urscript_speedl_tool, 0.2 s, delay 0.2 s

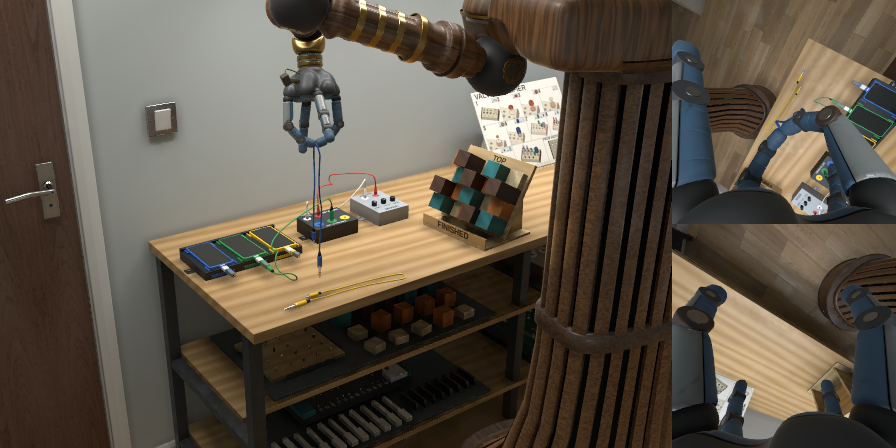R 884 654 2239, 0 100 0, -93 0 -38, 195, tips 0 -110 179, 109 0 179, 0 109 179, -109 0 179. L -53 571 1799, 5 93 -36, -96 -5 -27, 0, tips 0 8 165, 135 0 167, 0 -8 165, -127 0 171. Base. Camera 938, 0 39 92, 100 1 0

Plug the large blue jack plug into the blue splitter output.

speedl(in_tool([0.000, 0.000, 0.000, 0.00, 0.00, 0.00]), a=5) # right
rq_move(0) # right
set_thumb([0.000, 0.000, 0.000]) # right
set_index([0.000, 0.000, 0.000]) # right
set_middle([0.000, 0.000, 0.000]) # right
set_ring([0.000, 0.000, 0.000]) # right
speedl(in_tool([0.000, 0.000, 0.000, 0.00, 0.00, 0.00]), a=5) # left
rq_move(255) # left
set_thumb([0.000, 0.000, 0.000]) # left
set_index([0.000, 0.000, 0.000]) # left
set_middle([0.000, 0.000, 0.000]) # left
set_ring([0.000, 0.000, 0.000]) # left
set_base([0.000, 0.000, 0.00])
